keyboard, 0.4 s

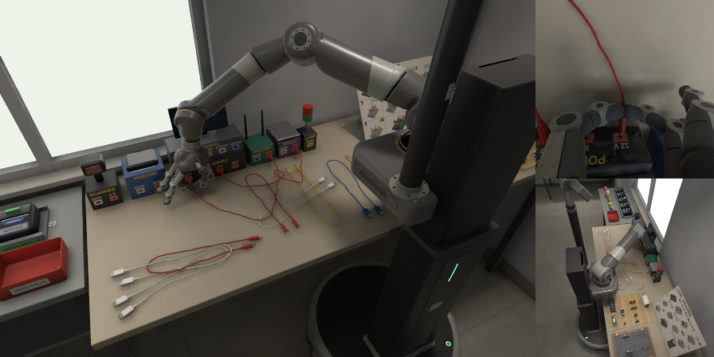R -283 789 925, -13 99 -6, -88 -14 -46, 0, tips 0 -12 158, 30 97 176, 0 8 160, -30 108 170. Base. Camera 816, -1 63 78, 100 2 0

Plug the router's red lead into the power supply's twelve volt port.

> a2 f3 w7
